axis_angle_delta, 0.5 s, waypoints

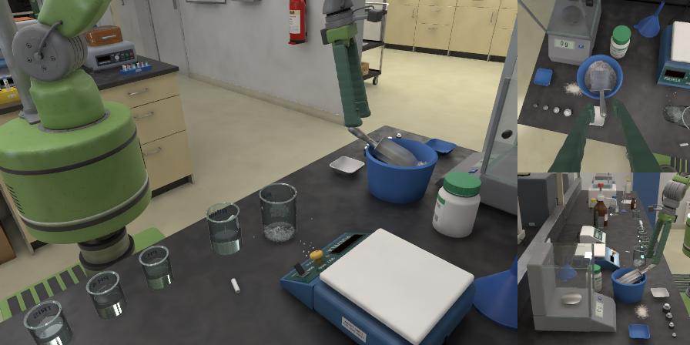R 611 -488 196, 7 -23 -97, -95 -31 0, 48. Camera -141 -1017 547, 54 68 -49, 76 -65 -7

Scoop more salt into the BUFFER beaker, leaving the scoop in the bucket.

position: 0.2 -0.3 -2.8; gripper: 3.8
